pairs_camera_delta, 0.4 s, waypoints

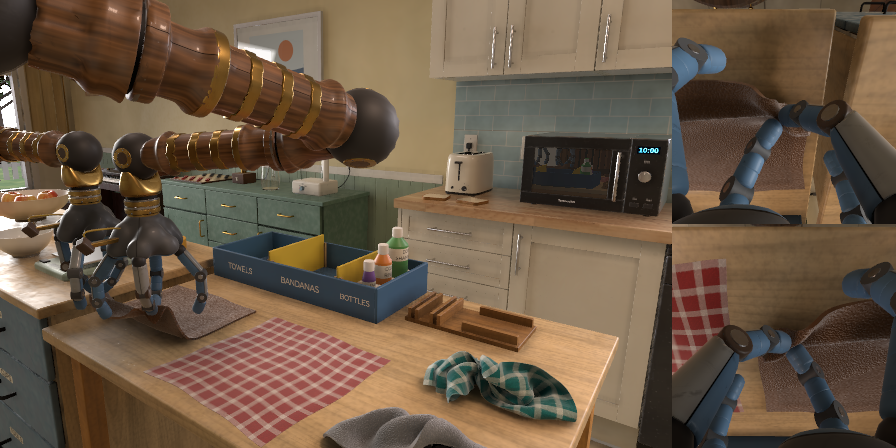R -345 156 913, 1 97 23, -13 -23 97, 1, tips 0 -4 174, 82 0 179, 0 17 177, -82 0 179. L -508 131 1029, 0 98 22, -99 3 -13, 2, tips 0 6 176, 83 1 179, 1 -16 177, -82 0 179. Base. Camera 437, 0 -97 -23

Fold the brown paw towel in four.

R: position x=+1 y=-1 z=+1 grip=-1 thumb thumb_x=+0 thumb_y=+11 thumb_z=-8 index index_x=+0 index_y=-1 index_z=+0 middle middle_x=-1 middle_y=-13 middle_z=-7 ring ring_x=+0 ring_y=+0 ring_z=+0 | L: position x=+1 y=-1 z=+2 grip=-2 thumb thumb_x=+0 thumb_y=-13 thumb_z=-9 index index_x=+0 index_y=+0 index_z=+0 middle middle_x=-1 middle_y=+12 middle_z=-6 ring ring_x=+1 ring_y=+0 ring_z=+0 | base forward=+0 left=+0 turn_left=+0.0
